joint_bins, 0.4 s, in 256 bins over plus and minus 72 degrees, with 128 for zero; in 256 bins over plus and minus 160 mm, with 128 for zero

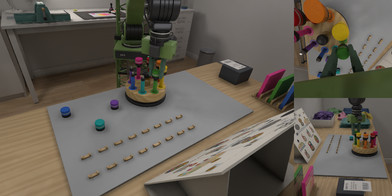R joints -11 32 106 0 43 36, 794 140 131, 0 0 -100, 43 90 0, 30. Torso joints 575. Base. Camera 1386 93 442, -82 3 -57, -1 100 6

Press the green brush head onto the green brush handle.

128 128 128 127 128 129 99 128 128 128 128
